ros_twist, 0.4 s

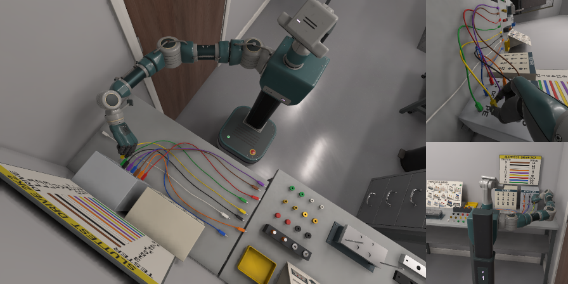R 690 -372 120, 68 2 -73, -2 100 1, 0, tips 16 37 124, 16 59 125, 7 45 63, -10 43 56, -22 42 51. Base. Camera 704 -1 1003, -28 -11 -95, -55 84 6

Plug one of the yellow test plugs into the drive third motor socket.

twist: {linear: {x: 0.024, y: -0.005, z: 0.007}, angular: {x: -0.01, y: 0.03, z: 0.00}}
gripper: {position: 0.000}
thumb: {thumb_x: -0.003, thumb_y: -0.002, thumb_z: 0.001}
index: {index_x: 0.000, index_y: 0.000, index_z: 0.000}
middle: {middle_x: 0.000, middle_y: 0.000, middle_z: 0.000}
ring: {ring_x: 0.000, ring_y: 0.000, ring_z: 0.000}
little: {little_x: 0.000, little_y: 0.000, little_z: 0.000}
cmd_vel: {linear: {x: 0.000, y: 0.000}, angular: {z: 0.000}}
